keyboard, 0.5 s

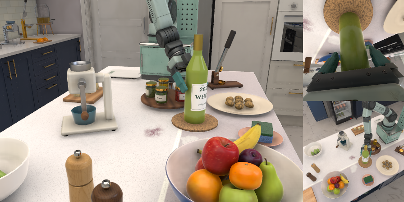R 154 293 964, 41 72 -56, 80 0 60, 94. Camera 434, 0 34 94, 100 1 0

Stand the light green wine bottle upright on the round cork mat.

> a30 r25 w40
